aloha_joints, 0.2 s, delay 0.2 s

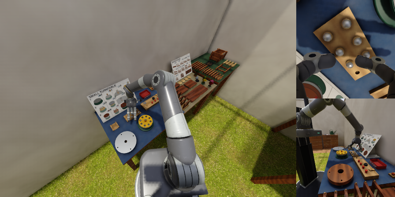R joints -2 62 33 83 -51 60 -148, 607 257 854, -10 0 -99, -99 3 10, 32, tips 0 -29 158, 30 125 157, 0 27 160, -30 124 157. Torso joints 837. Base. Camera 18 150 1703, 66 -6 -75, -9 -100 0
[-0.043, 1.084, 0.577, 1.449, -0.895, 1.047, -2.589, 0.21, 0.000, -0.029, 0.158, 0.030, 0.125, 0.157, 0.000, 0.027, 0.160, -0.030, 0.124, 0.157, 0.837, 0.000, 0.000, 0.000]

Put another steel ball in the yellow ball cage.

[-0.058, 1.130, 0.572, 1.388, -0.902, 1.063, -2.624, 0.21, 0.000, -0.029, 0.158, 0.030, 0.124, 0.157, 0.000, 0.026, 0.160, -0.030, 0.125, 0.157, 0.837, 0.000, 0.000, 0.000]
